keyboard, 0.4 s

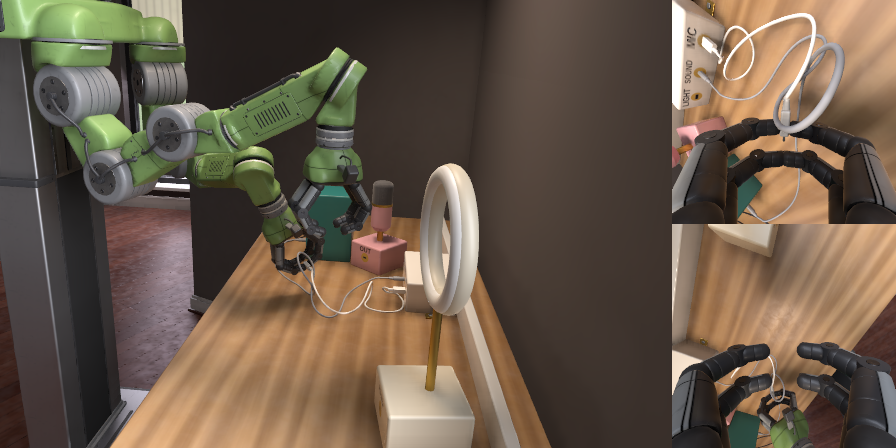R 0 294 878, -2 100 4, -93 0 -36, 26, tips 18 -21 130, 18 21 131, -18 21 131, -18 -21 131. L -49 456 1123, 42 89 19, -79 46 -40, 4, tips 17 10 130, 18 -10 130, -18 -5 128, -18 5 129. Base. Camera 1292, 1 30 95, 100 -4 0

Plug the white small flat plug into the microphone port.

R> d43 f8 w97 i1 e4 L> d88 r31 w28 i8 e7 l28 x4
